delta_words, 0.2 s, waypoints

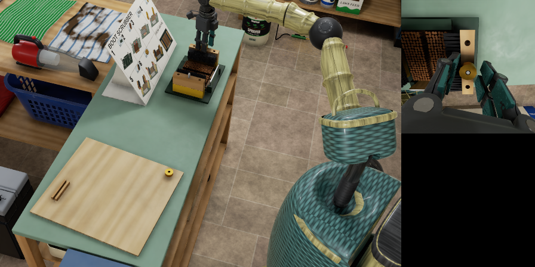R 88 1293 1662, 0 100 0, 58 0 82, 40. Camera 1417, 4 75 66, 100 -5 0

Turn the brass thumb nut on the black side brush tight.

R down 1 ccw 48
